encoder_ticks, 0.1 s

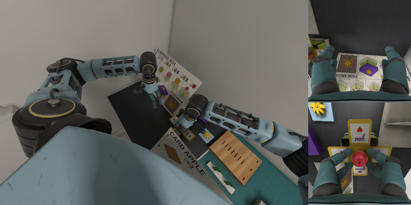R joints 73 19 -97 104 71 -82 -71, 367 2 110, 0 0 -100, -93 37 0, 32, tips 19 -24 131, 19 24 131, -19 24 130, -19 -24 131. L joints 56 63 -63 123 -105 95 126, 395 234 191, 0 0 -100, 34 94 0, 112, tips 19 66 131, 19 -66 131, -19 -66 131, -19 66 131. Torso joints 781. Base. Camera 113 38 665, 46 28 -84, 52 -86 0
2875,2259,942,3228,2853,1117,1243,32,19,-24,131,19,24,131,-19,24,130,-19,-24,131,2681,2765,1333,3450,853,3125,3483,112,19,66,131,19,-66,131,-19,-66,131,-19,66,131,781,0,0,2048

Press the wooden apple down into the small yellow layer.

2885,2263,952,3241,2865,1104,1248,30,19,-22,131,19,22,131,-19,23,131,-19,-22,131,2681,2765,1333,3450,853,3124,3483,112,19,66,131,19,-66,131,-19,-66,131,-19,66,131,781,0,0,2048
